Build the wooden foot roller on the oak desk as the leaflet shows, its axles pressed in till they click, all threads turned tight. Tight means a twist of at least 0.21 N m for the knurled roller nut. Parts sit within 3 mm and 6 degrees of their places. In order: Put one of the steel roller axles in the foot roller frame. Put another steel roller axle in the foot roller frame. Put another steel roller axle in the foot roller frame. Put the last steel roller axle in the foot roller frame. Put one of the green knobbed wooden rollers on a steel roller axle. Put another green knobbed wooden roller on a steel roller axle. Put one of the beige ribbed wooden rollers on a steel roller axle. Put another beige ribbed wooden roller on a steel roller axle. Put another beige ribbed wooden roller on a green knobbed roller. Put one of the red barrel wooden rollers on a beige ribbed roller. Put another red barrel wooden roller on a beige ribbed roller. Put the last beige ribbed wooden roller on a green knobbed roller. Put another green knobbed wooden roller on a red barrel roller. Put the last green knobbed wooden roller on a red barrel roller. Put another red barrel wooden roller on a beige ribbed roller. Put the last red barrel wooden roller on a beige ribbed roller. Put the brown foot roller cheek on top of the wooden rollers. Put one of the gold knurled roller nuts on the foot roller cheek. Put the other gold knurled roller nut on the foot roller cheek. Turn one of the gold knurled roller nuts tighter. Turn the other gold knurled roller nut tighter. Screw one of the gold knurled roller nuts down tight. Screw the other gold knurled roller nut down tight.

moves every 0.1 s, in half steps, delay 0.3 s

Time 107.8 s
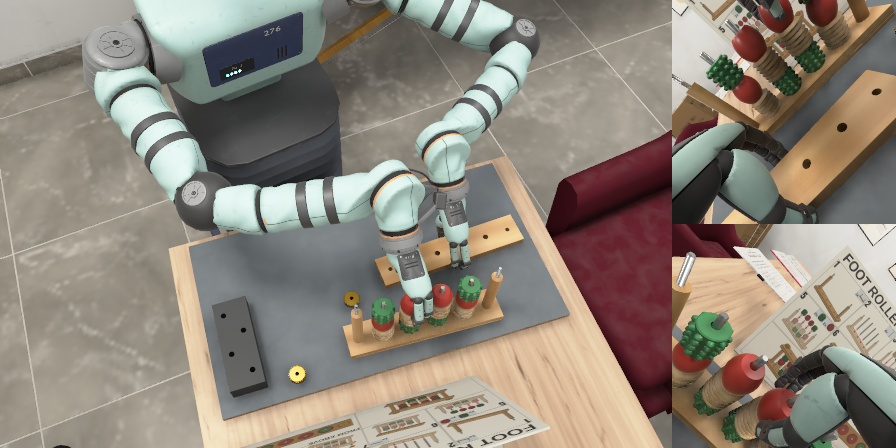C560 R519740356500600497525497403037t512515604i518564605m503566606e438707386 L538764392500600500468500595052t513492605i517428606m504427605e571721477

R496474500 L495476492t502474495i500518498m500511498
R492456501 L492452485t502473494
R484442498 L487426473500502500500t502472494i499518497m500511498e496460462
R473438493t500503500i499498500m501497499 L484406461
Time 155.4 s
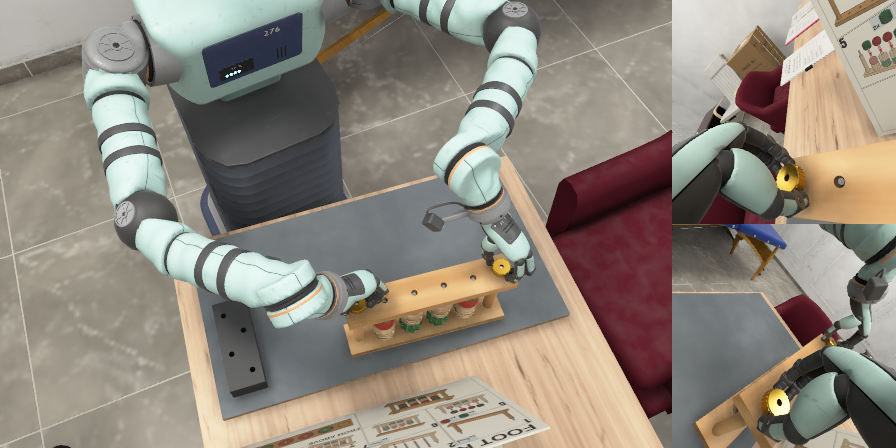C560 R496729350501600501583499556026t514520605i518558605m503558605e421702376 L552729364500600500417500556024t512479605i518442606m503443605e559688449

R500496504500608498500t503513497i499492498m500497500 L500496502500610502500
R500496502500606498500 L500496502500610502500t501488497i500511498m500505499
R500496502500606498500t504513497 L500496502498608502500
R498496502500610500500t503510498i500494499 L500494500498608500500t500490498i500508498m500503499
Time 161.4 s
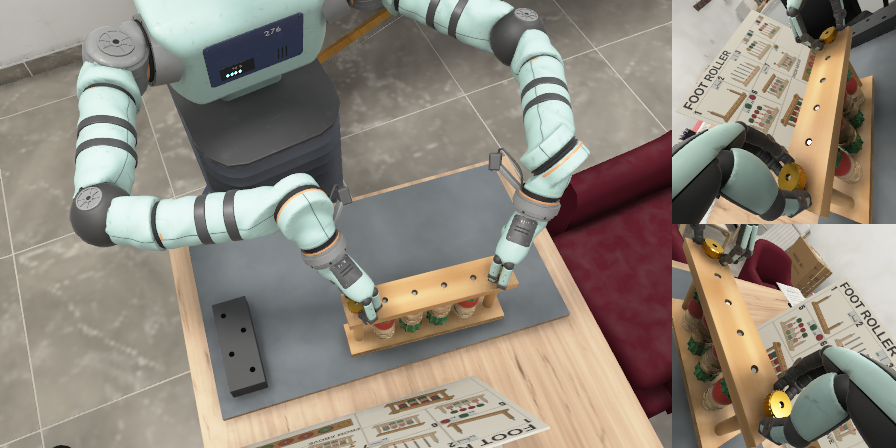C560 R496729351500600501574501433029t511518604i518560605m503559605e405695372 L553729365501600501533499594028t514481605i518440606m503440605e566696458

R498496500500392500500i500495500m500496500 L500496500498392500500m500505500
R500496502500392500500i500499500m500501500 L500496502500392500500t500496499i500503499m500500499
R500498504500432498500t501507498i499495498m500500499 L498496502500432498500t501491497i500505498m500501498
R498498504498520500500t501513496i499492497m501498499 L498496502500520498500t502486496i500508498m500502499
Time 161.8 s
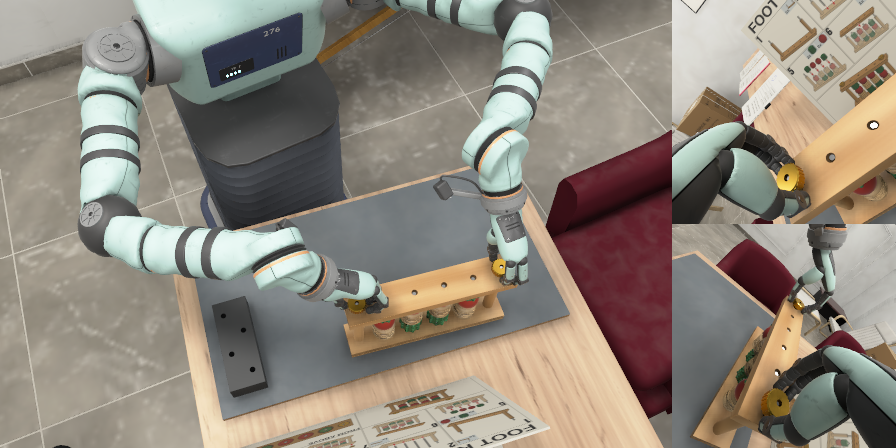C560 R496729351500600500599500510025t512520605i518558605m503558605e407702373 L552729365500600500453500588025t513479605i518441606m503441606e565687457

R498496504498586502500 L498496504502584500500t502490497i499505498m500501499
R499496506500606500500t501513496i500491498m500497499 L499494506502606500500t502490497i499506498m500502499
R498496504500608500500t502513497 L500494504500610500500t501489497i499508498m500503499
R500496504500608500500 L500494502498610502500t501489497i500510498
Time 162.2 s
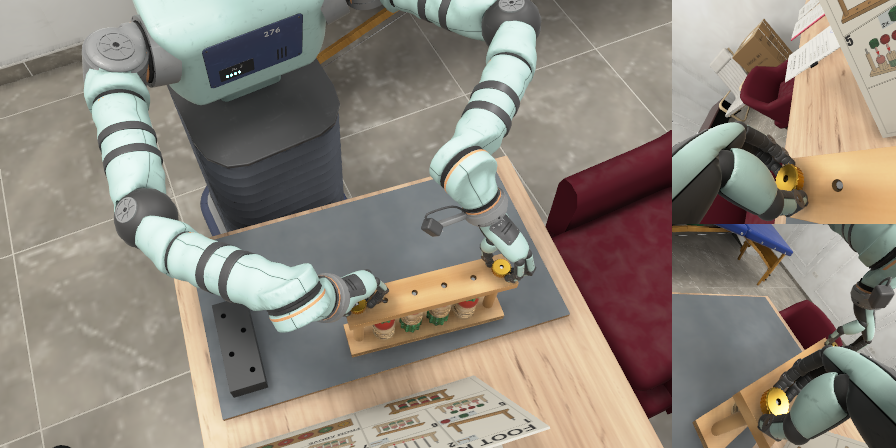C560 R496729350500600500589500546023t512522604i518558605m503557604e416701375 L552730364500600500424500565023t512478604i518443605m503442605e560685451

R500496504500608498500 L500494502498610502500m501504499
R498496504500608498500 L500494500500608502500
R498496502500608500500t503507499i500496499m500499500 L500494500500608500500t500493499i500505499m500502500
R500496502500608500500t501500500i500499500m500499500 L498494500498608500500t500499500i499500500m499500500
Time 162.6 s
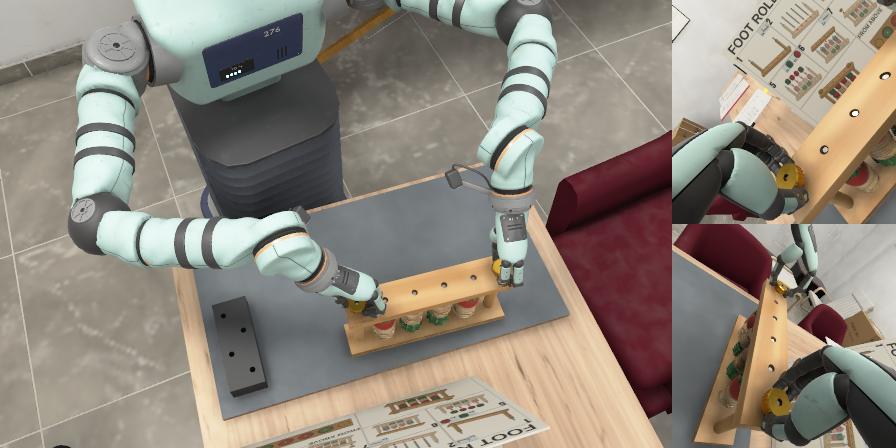C560 R496729351499600500594501466022t510522604i518557605m503556604e403698372 L552730365501600501495499600022t514477604i518442605m503442605e567692460

R500494502500588500500t500499500i500501500m500501500 L496494502498588500500t499500500i499499500m499498500
R498494502498546500500t501498500i500501500m500501500 L496496504500546500500t499501500i500498500m500497500
Rt501498500i500502500m500502500 Lt499501499i500498500m500497500
R496496502500502502500t501498500i500503500m500502500 Lt499502499i500497500m500497500
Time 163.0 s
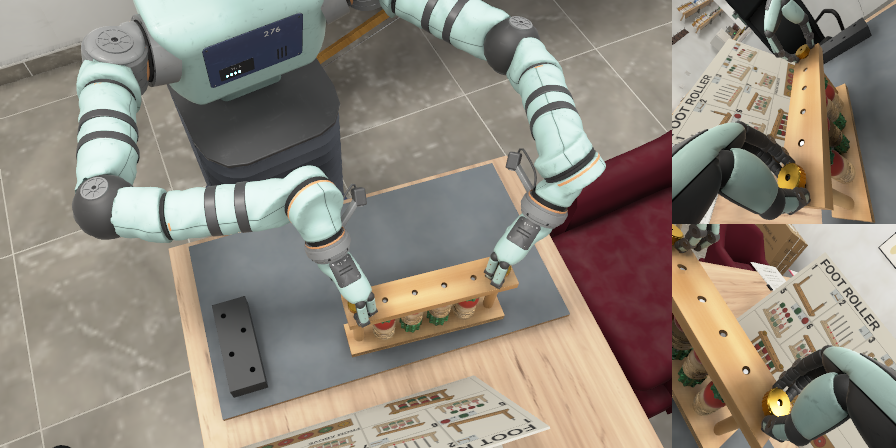C560 R496729351501600501539500408023t510521604i518557605m503557604e411688374 L553729364500600500570500571023t515478605i518442606m503443605e560698450

Rt500498500m500502500 Lm500499500
Rt501498500m500502500
R498498502500478500500t502498500 L498496502500478498500t499502500
R498498502500436500500t502499500i499501500m500502500 L498496502500436498500m501499501
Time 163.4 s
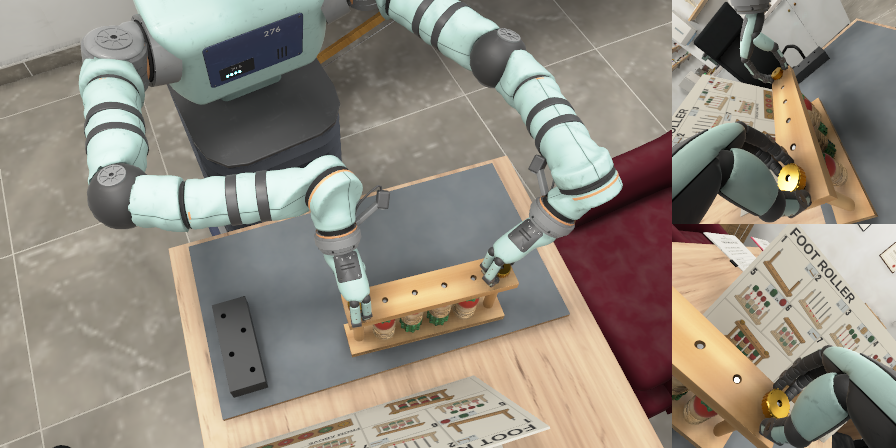C560 R496729351501600500520500402028t510519604i518559605m503559605e415685375 L553729365500600500583500555028t514480604i518439606m503439605e555697445

R498496502500404500500 L496496504500404500500e557494568
R496496502500392500500t501500500 L494496505498394500500
R494496501500390500500 L496496504498392500500
R496496498500392498500 L496498502498392502500
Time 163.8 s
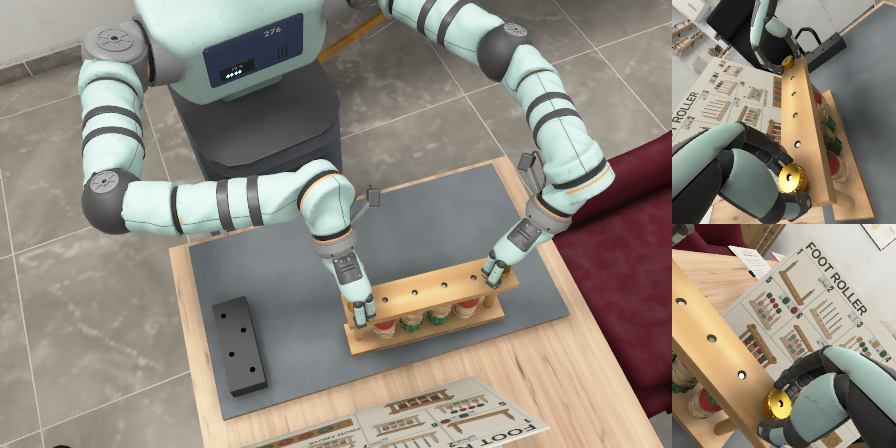C560 R496729351500600500541500409032t512517604i518561605m503561605e411688374 L553729364501600501568499573031t513482604i517438606m503439605e560698451

R498498498502392498500t500505500i500496500m500496500 L498498500498392502500t499496501i500506500m500506500
R500498498500392498500 L498496500500392500500
R500498500500392498500t500505500i500496500m500496500 L498496500500392500500t500496500i500506499m500505499
R498496502500392500500t500499500i500501500m500496500 L498496502500390500500t500499499i500503499m500502499
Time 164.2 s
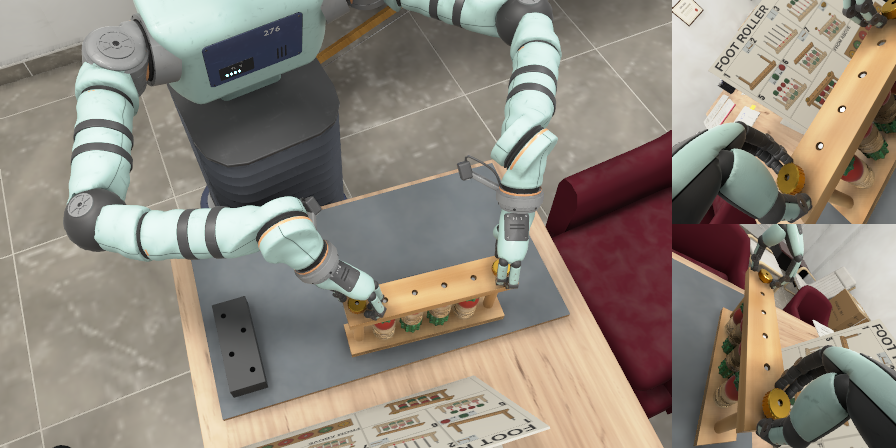C560 R496729351499600500595501469033t512517604i517562605m503562605e403698372 L552729365500600501493499600032t513483604i517438606m504438606e567690460

R499496506500432498500t500503499i500497499m501500500 L498494504500432498500t501494499i500505499m500503499
R499496506498520500500t501508498i500494499m501500500 L498494504500520498500t501489497i500507498m500504498
R498494504498586502500t501513497i500491498m500499499 L499494506500584500500m500504499
R496494504498606500500m500498499 L499494506500606500500t500491498i500505499m500503499
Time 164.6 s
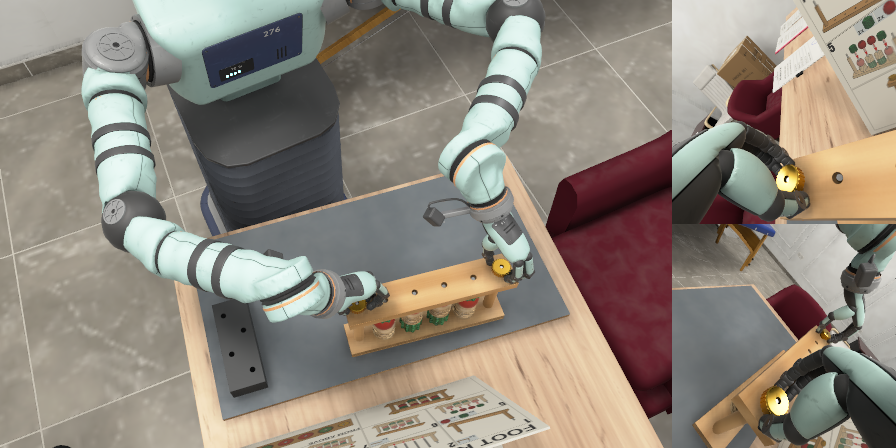C560 R496729350500600501587500550025t513520604i518559605m503557605e418700375 L552730364499600500421499562025t512480604i518443605m504443605e559683451

R498496504500608498500t503513497i499492498m500497499 L498494504500610500500t500491498i499507498
R500496504500608498500i499491498 L500496502500610500500t500489498i499508498m500504499
R500496504500608498500 L500496502500610502500t500489497
R500496504502608500500m500498500 L500494502498610502500t499489497
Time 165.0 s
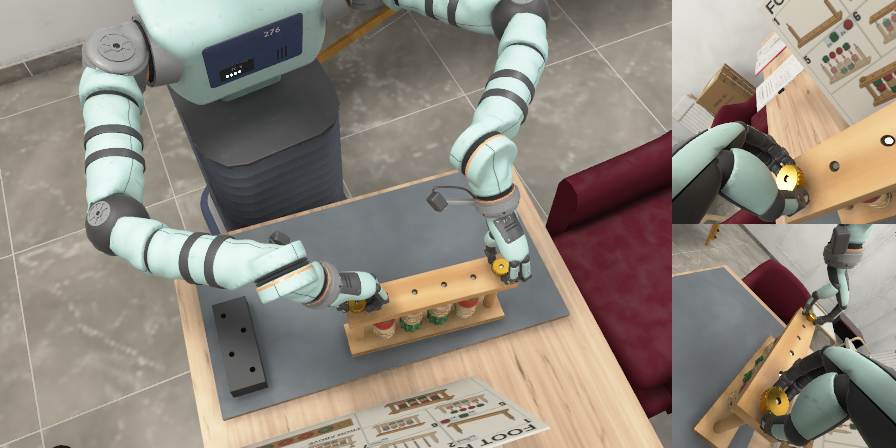C560 R496729350499600500600501507022t511522604i518558605m504557604e407700373 L552729365500600501455499589022t514478604i518443605m503443605e565687457

R500496504502608500500t502507499i500495499m500499500 L502494500498608502500t499494498i500505499m501502499
R500496504500610500500t500501500i500499500m500499500 L500494500500608502500t500499500i500501500m501500500
R500494502498568500500t500499500i500501500m500501500 L498494502498568502500t500501500i500499500m500499500
R498496502498480502500t501499500i500502500m500502500 L496496502498480500500t499501500i500498500m500498500
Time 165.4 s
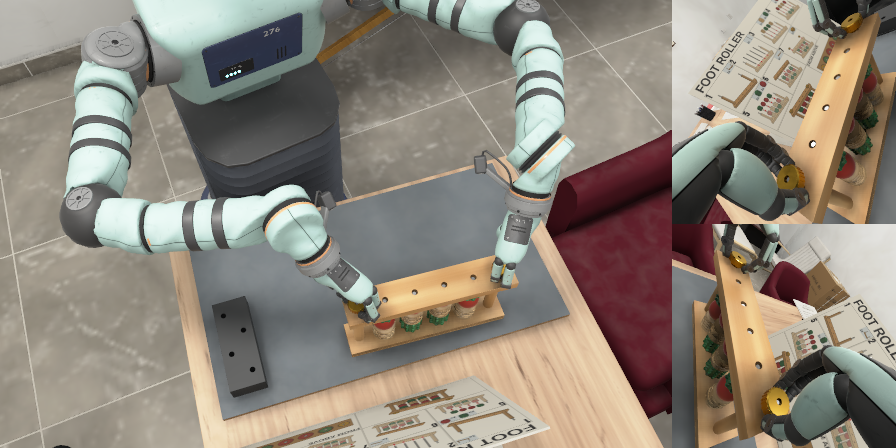C560 R496729351500600501573501432022t511522604i518557605m504556604e404691373 L552729365501600501536499593022t514478604i518443605m503443605e566696458

R498496502500416502500t502499500i500503500m500503500 L496496502502414498500t499502500i500498500m499497500e544488556
R496496502500394500500t501498500i500503500m500503500 L494494505500394500500t500502500i500497500m500497500
R494496501500390500500 L494496505498392500500t500503500m500497500
R496498496500390500500t500498500 L496498502498392500500
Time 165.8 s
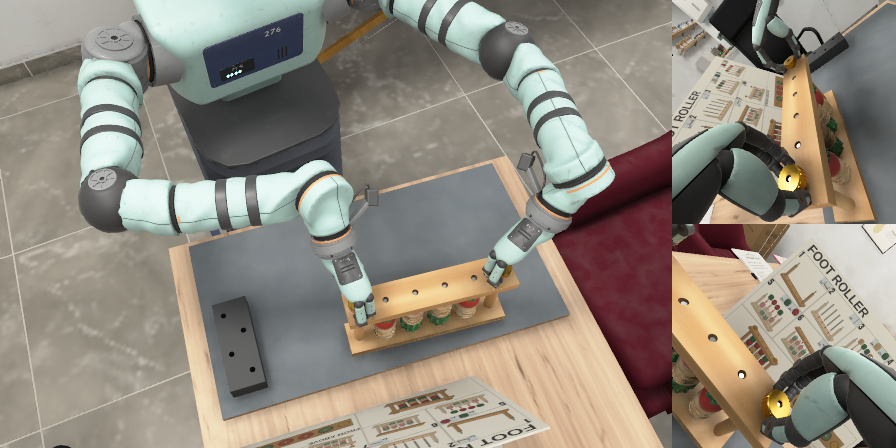C560 R496729351500600500542500409026t510520604i518558605m503557605e410687374 L553729364500600500568500573026t514480604i518441605m503442605e561698451

R500498498500392498500t502505500i500495500m500496501 L498498500498392502500t499495500i500505500m500505500
R500498500500392498500i500495500m500496501 L500496500498392502500t499495500
R498498500500392500500i500495500m500496500 L500496500500392500500t499495500i500505500m500503500
R498498502500392500500t500503499i500498499m500500499 L498496502500390498500t500498499i499502499
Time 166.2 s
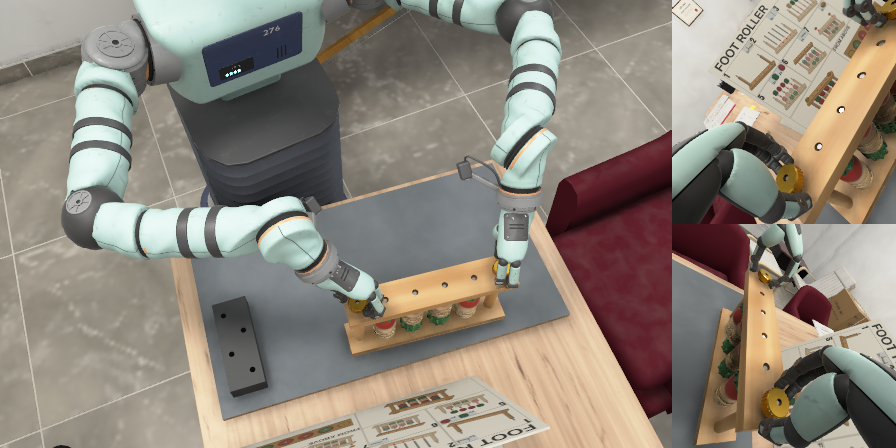C560 R496729351499600500595501469030t511518604i518561605m503560605e403696372 L552729365501600501493499600031t514482604i518438605m503439605e567689460

R499496506500432498500t500508498i500494498m500499499 L498494504500432498500t501493498i499505498m500502498
R498496504500520498500t500512497i500490497m500498499 L498494504500520498500t502488496i499508497m500503498
R496494504498586502500i500491498 L498494504502584500500t501492498i500505499m500502499e538524540
R497494506498606502500t501512497i499491498m500497499 L498494504500606500500
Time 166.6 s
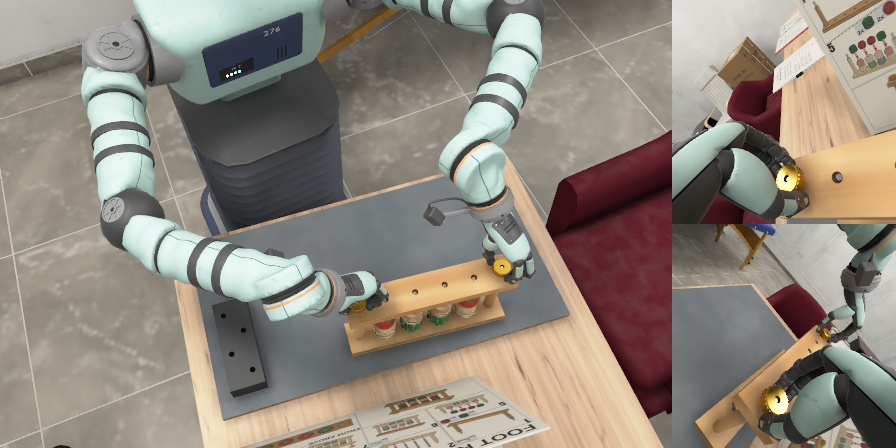C560 R496729350500600500587500549024t513522604i518559606m503556605e417700375 L552730364500600500421500562024t512479605i518442606m503442606e559682451

R498496504500608498500 L498494504500610500500t500492498i500506498
R498496502500608498500t504512497 L498494502500610500500t500490498i500508498m501503499
R498496502500608498500 L500494500500610502500
R500496504500608498500 L500494502500608502500t500489497i499508498m501505498
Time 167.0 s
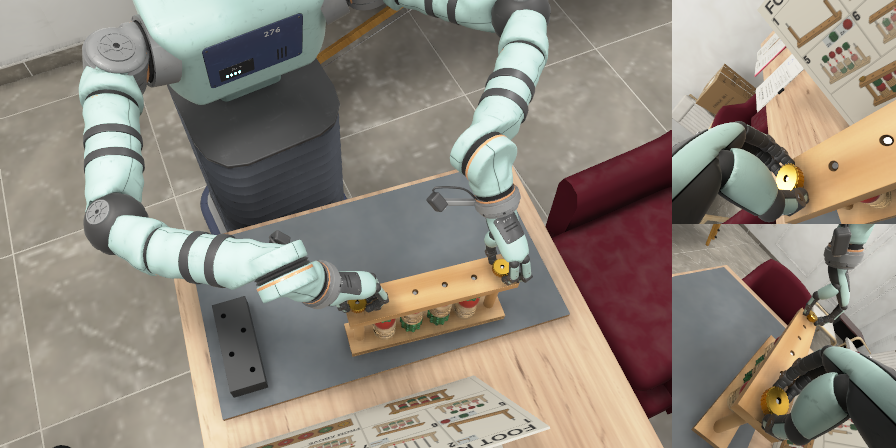C560 R496729351499600500600501508022t510523604i518558605m503556605e407699373 L552730365500600501455500589023t514477604i518442605m503442605e565685457

R500494502500610500500t502507499i500495499m500499500 L498494502498608502500t500493498i499504499m500502499
R500496502500610500500t500501500i500499500m500499500 L498494500498608502500t500499500i499500500m499500500
R500494502498588500500t500499500i500501500m500501500 L498494500498588502500t500501500i500499500m500498500
R498494502498544500500t501499500i500502500m500502500 L496496502500546500500t499501500i501498500m500498500
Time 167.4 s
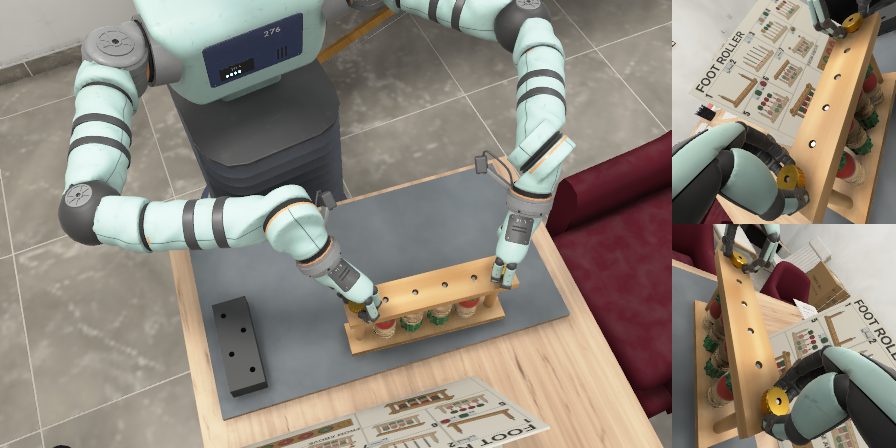C560 R496729351500600501573500432021t510523604i518557605m503556604e404690373 L552729365501600501536498593022t514478604i518443605m503443605e566694458

Rt502499500i500503500m500503500 Lt499501500i501498500m500497501
Rt501498500i500503500m500503500 L494496505t499501499i500498500m500497500
Rt501498500 Li500499500
hold
